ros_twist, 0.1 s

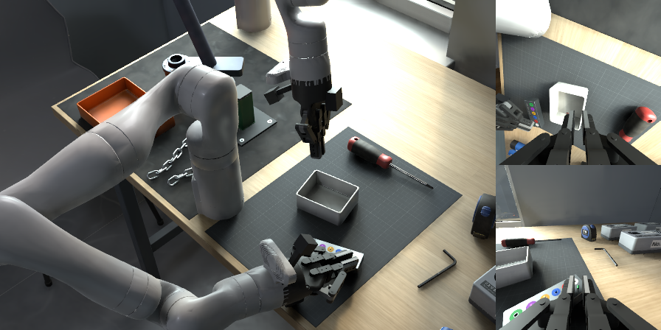R 304 -491 35, 80 55 -24, 57 -82 0, 11. L 251 -267 108, 9 -28 -96, 34 91 -24, 11. Camera 286 -1185 981, -13 69 -71, 99 11 -8

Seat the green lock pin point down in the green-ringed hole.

right_twist: {linear: {x: 0.002, y: 0.005, z: -0.004}, angular: {x: 0.02, y: -0.05, z: 0.01}}
right_gripper: {position: 0.005}
left_twist: {linear: {x: 0.000, y: 0.000, z: 0.000}, angular: {x: 0.00, y: 0.00, z: 0.00}}
left_gripper: {position: 0.011}
